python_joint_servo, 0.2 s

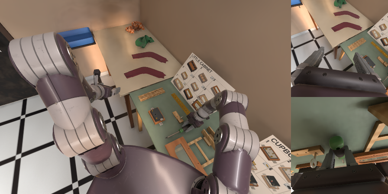R joints 2 71 13 73 -154 -48 22, 434 -130 25, -34 34 -88, -73 -69 1, 32. L joints 44 6 21 136 128 37 14, 396 366 311, 75 7 -66, 5 -100 -5, 94. Torso joints 800. Base. Camera 12 24 867, 56 19 -81, 32 -95 0
right.servo_j([0.039, 1.238, 0.229, 1.279, -2.682, -0.833, 0.392])
right.gripper.move(0.032)
left.servo_j([0.766, 0.097, 0.375, 2.369, 2.238, 0.640, 0.242])
left.gripper.move(0.094)
torso.move(0.800)
base.move(0.000, 0.000, 0.000)

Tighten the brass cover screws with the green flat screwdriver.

right.servo_j([0.039, 1.248, 0.229, 1.270, -2.679, -0.831, 0.390])
right.gripper.move(0.001)
